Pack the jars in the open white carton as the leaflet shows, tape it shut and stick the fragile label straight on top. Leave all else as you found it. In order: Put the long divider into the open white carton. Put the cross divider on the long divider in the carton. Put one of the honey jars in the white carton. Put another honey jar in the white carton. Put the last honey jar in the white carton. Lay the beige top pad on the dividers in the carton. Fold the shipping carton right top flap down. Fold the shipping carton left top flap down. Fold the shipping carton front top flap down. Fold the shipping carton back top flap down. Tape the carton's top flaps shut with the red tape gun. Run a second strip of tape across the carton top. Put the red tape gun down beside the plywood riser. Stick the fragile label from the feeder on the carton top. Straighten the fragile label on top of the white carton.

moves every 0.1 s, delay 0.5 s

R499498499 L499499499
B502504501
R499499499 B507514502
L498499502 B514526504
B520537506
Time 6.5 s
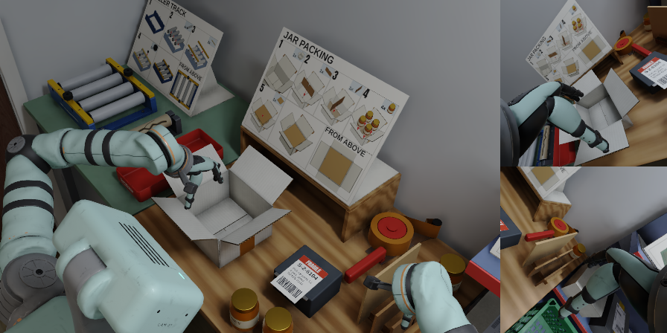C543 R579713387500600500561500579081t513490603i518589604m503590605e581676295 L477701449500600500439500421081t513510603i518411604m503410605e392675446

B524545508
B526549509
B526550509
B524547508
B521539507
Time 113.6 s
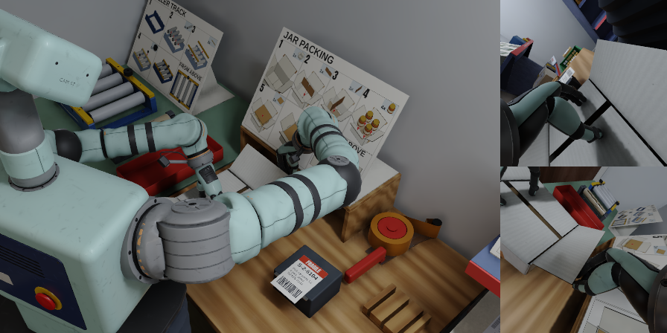C543 R524730493511598487437518576004t513531605i518548605m503548605e541659414 L478740474500600500437500577057t512495605i518427605m503425605e396693473

R475521480
R480526484i500500501 Lt500501500m500500501
R486526489i500501501 Lm500501500
R492516494
R497505497i500503501 Lt500499500
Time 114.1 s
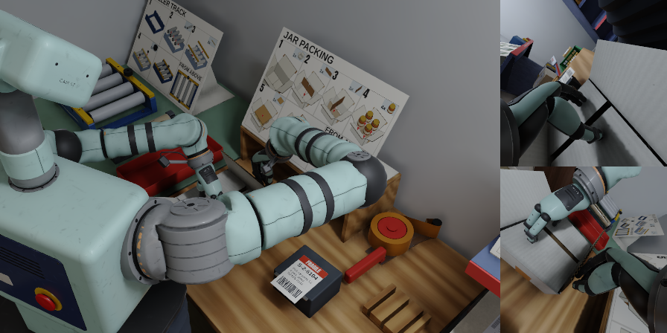C543 R508729480512598487438517576004t513531605i518547605m503548605e547653408 L478740473500600500437500577057t512496605i518427605m503426605e396693473

hold
Ri500504501
L497497501500499500500
L494481502500494499500
Ri501504502 L490465501499489498500
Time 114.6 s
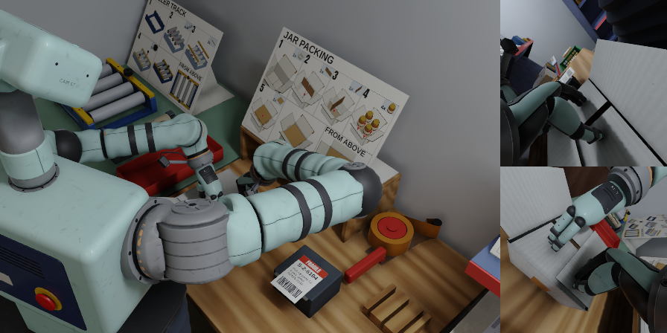C543 R502739475511598487437517576003t513531605i517545605m503548605e546658408 L478741474500600500437500577058t512496605i518427605m503426605e396693473

L485466498498486498500
Ri501505501 L481474493497484498500
L478482487498483498500e466508497
L476489483498483498500
L475492482498482498500
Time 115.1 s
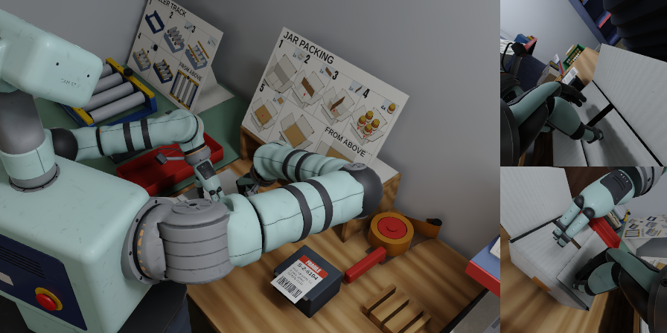C543 R502739474511598487437517576003t513531605i517546605m503548605e546658408 L476733474502600500430501572057t512496605i518427605m503426605e390692475

L475493482498482498500
L476492481499482498500
L477495482499483498500
Ri500505502 L482505487499485499500e479515479
L490516493499487499500
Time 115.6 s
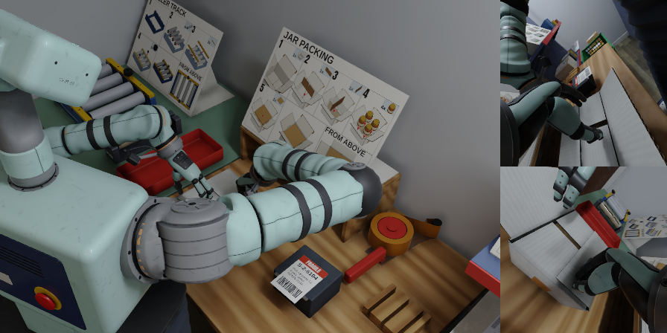C543 R502739474511598487437517576004t513531605i518547605m503548605e546658408 L465724467507600498411507545056t512496605i518427605m503426605e371696474

L501520501499488500500
Ri500504501 L511518508500489500500
L518503514500487500500
L522489517500484500500
L525486519501482500500t500499500
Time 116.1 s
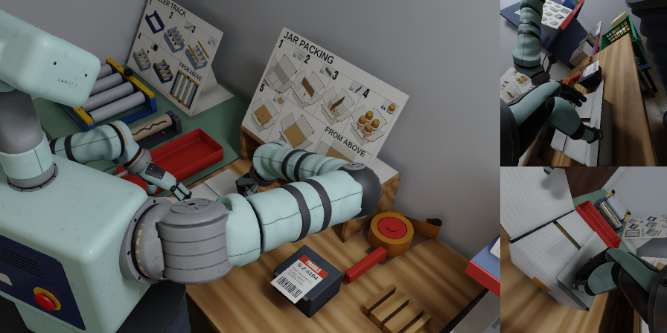C543 R502739474511598486437518576004t513531605i518548606m503548605e546658408 L455726460511599499402511515056t512496605i518427605m503426605e357703463

L525489519501481500500
L525494519501482500500t500497500
Ri500503500 L524499518501482500500t500496500
L523505518500482500500
L522511517500482501500t499495500
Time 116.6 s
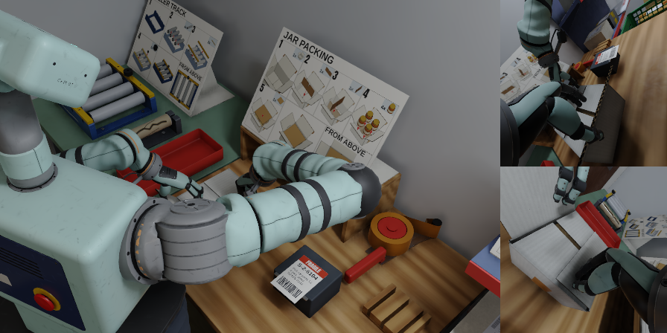C543 R502739474511598486437518576004t513531605i518548606m503548605e546659408 L464727468510599501401510487058t513497604i518427605m503426605e367707461

L520518515500482503500e525498497
Ri500502501 L517523512499484503500t500495500e520492507
L511523509498488503500e514491509
L506520505498492503500t503495501e511495504
Ri501501501 L503512501499496502500t504495501
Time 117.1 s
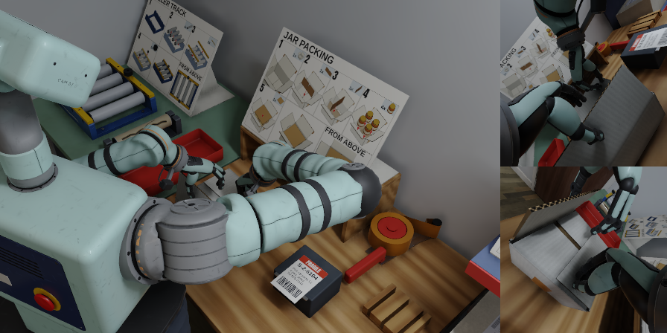C543 R502739474511598486437518576004t513531605i518549605m503548605e546659408 L478729478508600504412508453058t512497604i518427605m503426605e384709458

L501504499500499500500t505495501
Lt505495501
Lt505496500
R501498499t500498500i500503500m500502500
R510489494t500492500i500510500m500508500 Lt504497500
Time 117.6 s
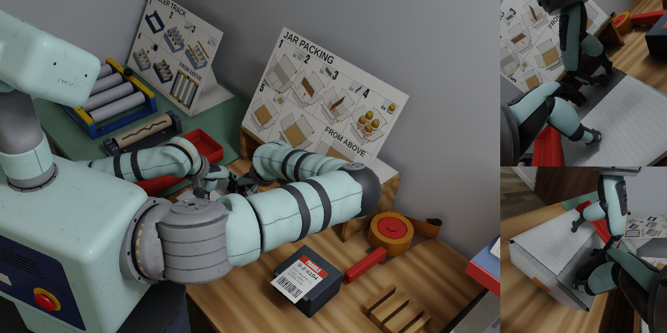C543 R502739475511598486437518576004t513531605i518548605m503548605e546659408 L483739482500600501423501436056t510495604i518427605m503426605e392705460

R521482488501500501500t500487500i500517499m500513500
R533491483502500502500t500486500i499514499m500514500 Lt503498500
R544505482503500502500i499507500e514501469 Lt502499500
R549512482504501503500e512505468
R549512482504501503500 L500501499t502500500
R548512482503500503500i500499500 L504501494t501500500
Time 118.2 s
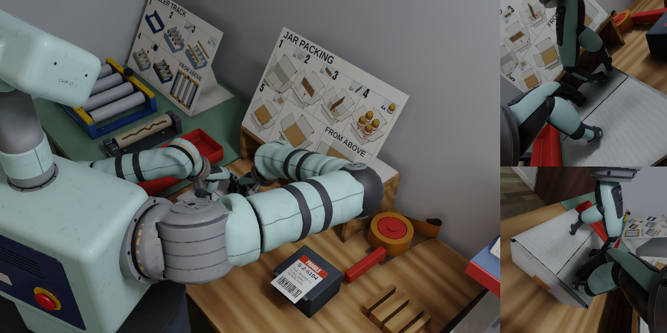C543 R505736473511599487437517576013t513527605i518554606m503552605e549656403 L483739482501600501423501436054t514493604i518427605m503427605e392706460

R548512482503500503500 L509501488m501499500
R548512482504500502500 L511501485t501500500
R548512481504500502500 L511500484500500500500t501500501
R548512481504500502500 L511500484t501501501
R548512482504501502500 L510501485
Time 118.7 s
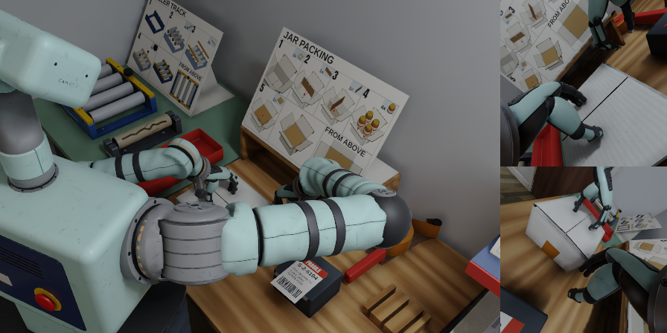C543 R530740463506600493437509577036t513515605i517564606m503564605e555659386 L484739482501600502423502436054t514493604i518427605m503427605e392706460

R547512483503501502500 L510501485
R543511484503500502500 L510501486i500501500
R526507490e492517509 L506502490t501490500i500507500m500504500
R507502497 L503503494t502479498i500514499m500507499
L500503497t503469495i499519498m500511499
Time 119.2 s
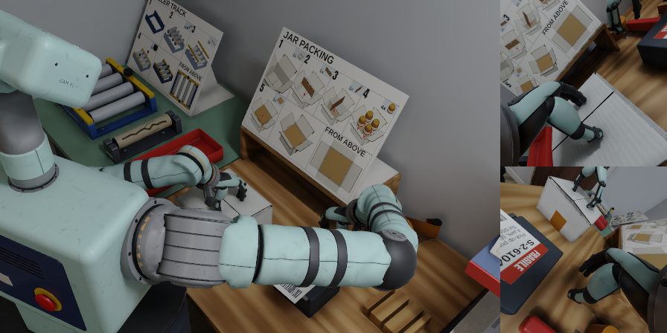C543 R557747453500600500437500578036t513515605i517564606m503564605e554669376 L490739475500600502423501436056t512495605i518427605m504426605e399706456

Lt502478496i500512499m500506500
L498501499500500500500t500496499i500501500m500500501
R499498500 Lt499510502i500493501m500496501
Lt499515503i500490502m500495501
Lt499515502i500491501m500495500
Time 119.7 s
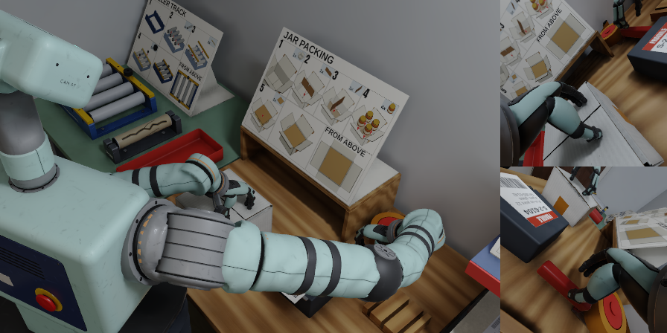C543 R572752448497600504438495578036t513515605i517564606m503564605e551676378 L495740470501600502423501436041t513486605i518435605m504431604e402706453

Lt500512501i500492500m500496500
Lt500510501i500493500m500497500
R498505500 Lt500509500
R498514501 Li500496500m500498500
R498517501e487519514
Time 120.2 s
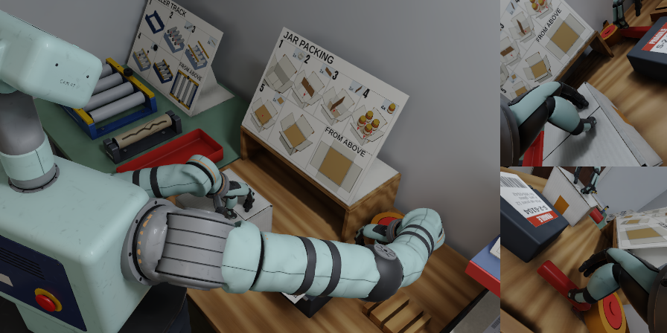C543 R572752448497600504438495578036t513515605i517564606m503564605e551676379 L495740470501600502424502436032t513479604i517437605m504431605e402706453

R499517500e486519514 Lt500504500
R498516500 Li500498500
R498515501 Lt500504500
R499509500
hold
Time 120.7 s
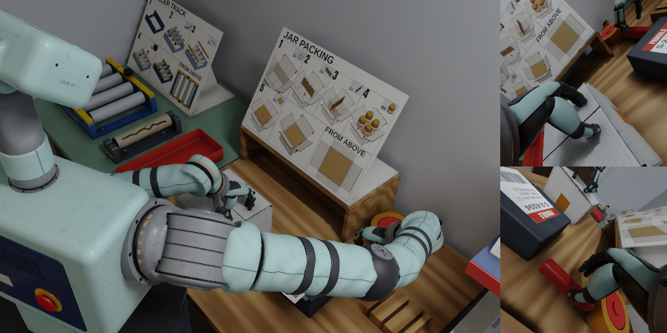C543 R572756448497600504437495578036t513515605i517564606m503564605e548681382 L495740470501600502424502436048t513489604i517430605m504428605e402706453

hold
hold
hold
R498498500t500504500i500495500m500496500
Rt500505500i500494500m500495500
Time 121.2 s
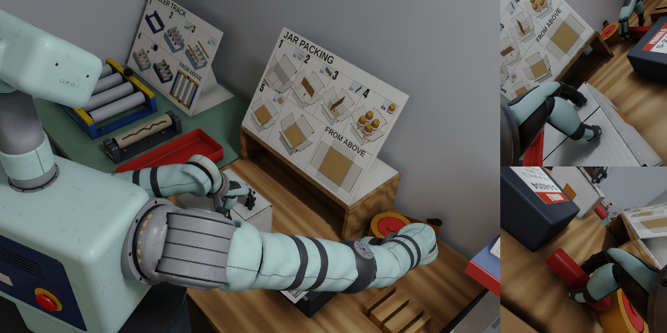C543 R572764449497600504438495578036t513515605i517564606m503564605e543685389 L495740470501600502423502436050t513491604i517429605m504428605e402706453

Rt500505500i500494500m500495500
Rt500505500i500494500m500495500
Rt500504500i500494500m500495500
Rt500505500i500494500m500495500
Rt500500499i500493500m500495500
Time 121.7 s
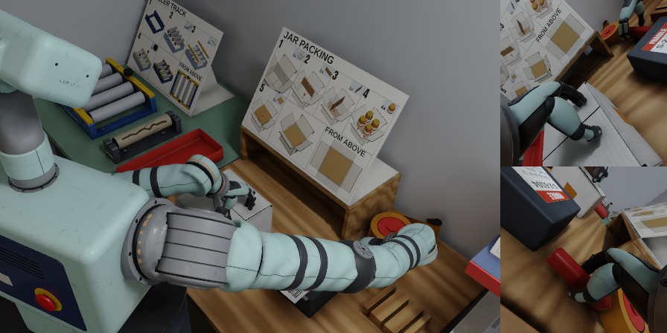C543 R572764449497600504438495578030t513518605i517560606m503561605e543685389 L495740470501600502424502436051t513491604i517429605m504428605e402706453

Rt500499500i500499500m500495500
Rt500503499i500496498m500499499
Rt501515497i500491497m501498499
Rt502525492i499485494m501495497
Rt503528490i499483493m501492497
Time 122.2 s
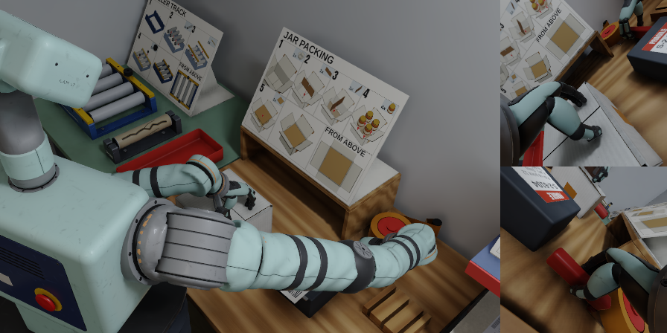C543 R572764449497600504438495578020t513521605i518553606m503554606e543685389 L495740470501600502424502436051t513491604i517429605m504428605e402706453

Ri499482493
hold
R499493499501500499500
R498477498504500497500
R497462497506500495500
R496456496507499495500
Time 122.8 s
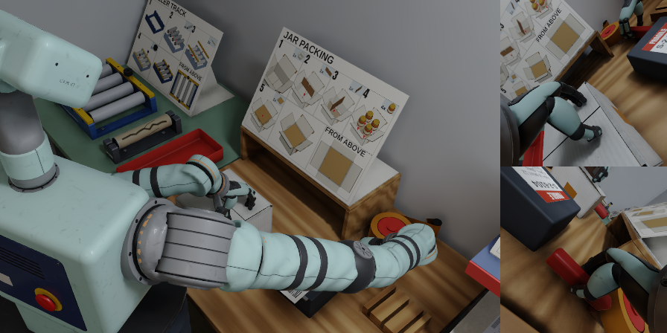C543 R572764449497600504438495578016t513523604i517552606m504552605e543685389 L495740470501600502424502436051t513491604i517429605m504428605e402706453

R497454497508499495500i499481492m500490495 L497501499
R499453499509499494500
R501454500509499494500
R504456501509500493500e507477481
R506457503510500493500e505478483
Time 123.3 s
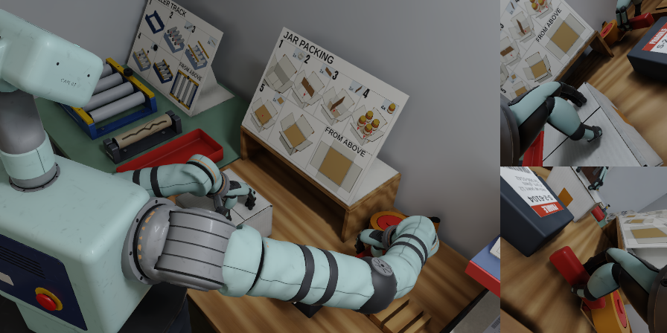C543 R572751448504599511437494577017t512524604i518552606m504554606e551678372 L495740470501600502424502436051t513492604i517428605m503427605e402706453

R507457504511499492500e503482484
R507459504510499493500e503486490
R508462506504499499500e503488501
R509467508498499506500e503492514
R511474509493500510500t505525491i499482493e503495525
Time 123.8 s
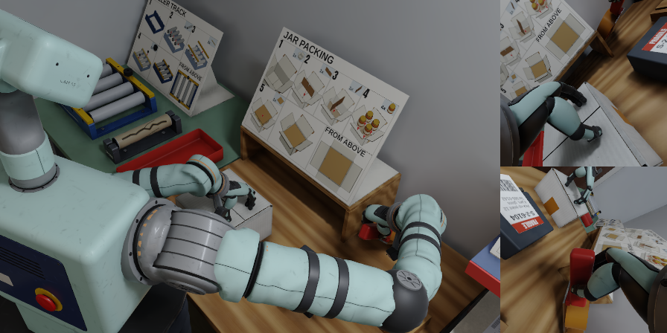C543 R574727449517595527435491576017t512524604i518552606m504554606e555665358 L495740470501600502423502436052t513492604i517428605m504427605e402706453

R510479509490500512500e502495532
R504478507490500512500e502493531
R496473502492500511500e501489518
R482471493494499508500e502485498
R470471486496499505500t501526490e502481480
